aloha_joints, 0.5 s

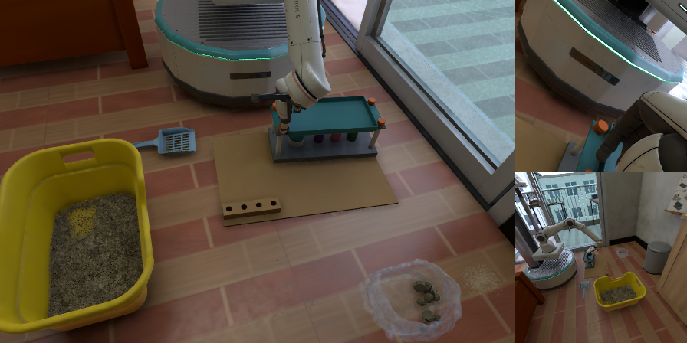R joints -7 66 75 -144 -94 36, 536 69 172, -5 1 -100, -99 10 5, 22, tips 21 37 176, 21 98 178, 9 62 105, -14 57 92, -31 56 80. Torso joints 23. Base. Camera 1289 -137 895, -61 11 -78, 14 99 4
[-0.119, 1.153, 1.309, -2.507, -1.633, 0.624, 0.16, 0.021, 0.037, 0.176, 0.021, 0.098, 0.178, 0.009, 0.062, 0.105, -0.014, 0.057, 0.092, -0.031, 0.056, 0.080, 0.023, 0.000, 0.000, 0.000]

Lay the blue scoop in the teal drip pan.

[-0.119, 1.128, 1.323, -2.500, -1.650, 0.633, 0.15, 0.022, 0.037, 0.176, 0.021, 0.095, 0.178, 0.009, 0.062, 0.104, -0.014, 0.057, 0.094, -0.030, 0.056, 0.084, 0.024, 0.000, 0.000, 0.000]
